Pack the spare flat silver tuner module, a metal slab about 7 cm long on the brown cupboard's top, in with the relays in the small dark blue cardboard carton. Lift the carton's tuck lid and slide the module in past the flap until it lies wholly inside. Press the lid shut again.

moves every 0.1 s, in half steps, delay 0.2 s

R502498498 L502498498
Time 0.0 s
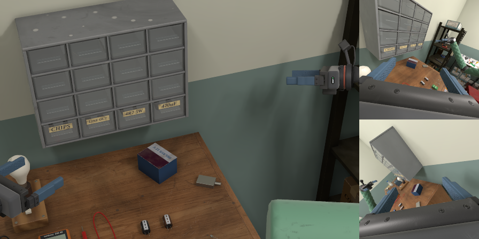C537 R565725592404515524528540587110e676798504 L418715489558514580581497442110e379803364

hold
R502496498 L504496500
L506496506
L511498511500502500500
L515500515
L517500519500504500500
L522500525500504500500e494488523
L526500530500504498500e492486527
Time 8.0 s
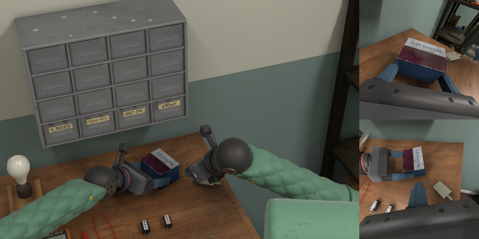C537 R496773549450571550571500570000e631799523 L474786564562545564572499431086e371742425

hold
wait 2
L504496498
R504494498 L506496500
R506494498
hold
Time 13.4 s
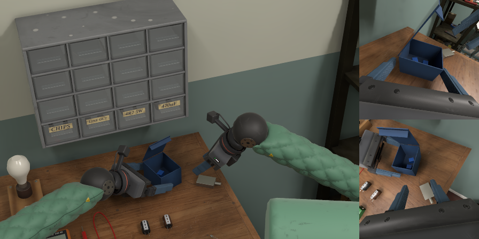C537 R506774557444578526542500591054e647789524 L473785560564545562570500429110e369743420

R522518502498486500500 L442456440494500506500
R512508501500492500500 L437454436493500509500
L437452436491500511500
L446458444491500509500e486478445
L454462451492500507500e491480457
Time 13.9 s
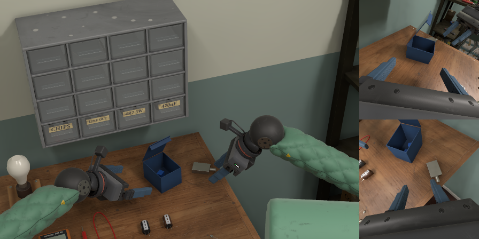C537 R514781558440579516525500597054e657790520 L459775545561550561570500429110e362738402

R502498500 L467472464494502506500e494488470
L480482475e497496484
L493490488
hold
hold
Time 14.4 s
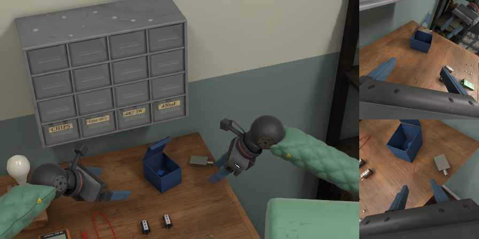C537 R514781558440579515525500597054e657790519 L448767534559557558570500429110e359733389

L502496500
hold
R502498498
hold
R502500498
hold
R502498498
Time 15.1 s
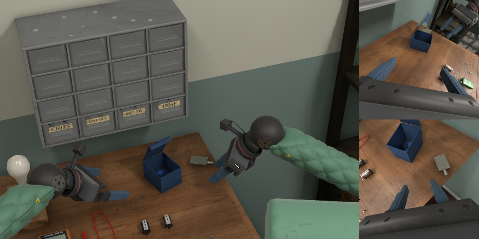C537 R514781558440579515525500597054e657790520 L447767534559557557570500428110e359733389

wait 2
R497498518500498500500
R491498541500494500500
R483500569500492500500
R480500586500490500500
R478502580500490500500
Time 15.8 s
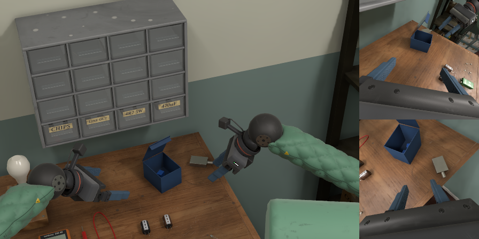C537 R513782562440579514523500597054e655790520 L447767534559557558570500428110e359733389

R479508566500492500500
R477518540
R475526520
R476528508
R482524503
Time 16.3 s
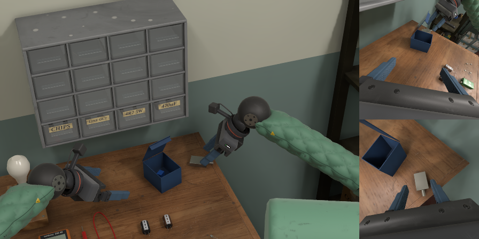C537 R507784579440579509516501599054e646788525 L447767534559557557570500428110e359733389

R490514501
hold
hold
R504496498502498500460
R504496498500498500460
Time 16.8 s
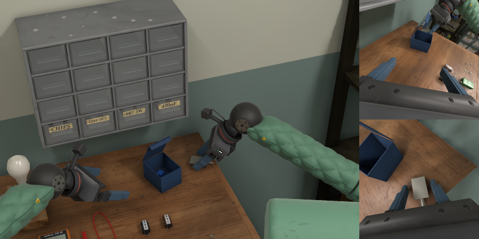C537 R502790581440579510516501599054e643790525 L447767534559557557570500428110e359733389

R502496500500500500460
R502498500500500502462
R502498498
R502498498500500500500
R502498498
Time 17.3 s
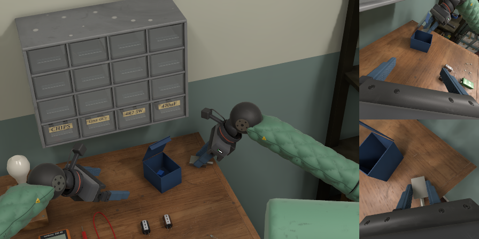C537 R502790581439579509516500599033e643790525 L447767534559557557570500428110e359733389

hold
hold
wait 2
R504478496
R505456492500502502500
R505430482500504502500
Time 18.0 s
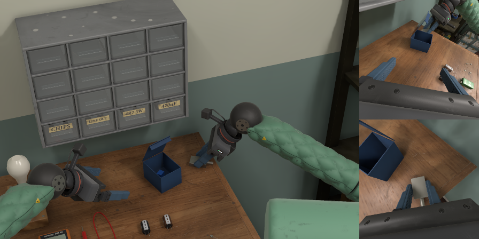C537 R502790581440579509516500599033e643790525 L447767534559557557570500428110e359733389

R502420468500508502500
R492422448502520502500e483488511
R483440433502530502500
R477456423502536504500
R475464428502538504500
